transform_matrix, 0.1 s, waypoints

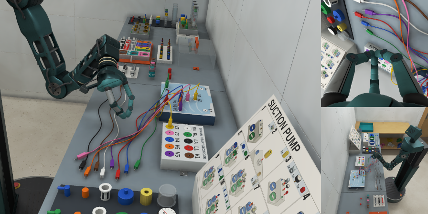R 389 -321 137, 33 -48 -81, 54 80 -25, 0, tips 0 -7 152, 7 4 152, -7 4 152. Base. Camera 242 -1289 705, 23 85 -48, 97 -22 9
matrix: -0.771 0.541 0.334 0.389 0.354 0.802 -0.481 -0.321 -0.528 -0.252 -0.811 0.137; gripper: 0.000; thumb: 0.000 -0.007 0.152; index: 0.007 0.004 0.152; middle: -0.007 0.004 0.152
base: 0.000 0.000 0.000

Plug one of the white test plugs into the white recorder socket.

matrix: -0.923 0.374 0.090 0.356 0.270 0.797 -0.540 -0.369 -0.274 -0.474 -0.837 0.105; thumb: 0.000 -0.004 0.150; index: 0.003 0.002 0.150; middle: -0.002 0.002 0.150
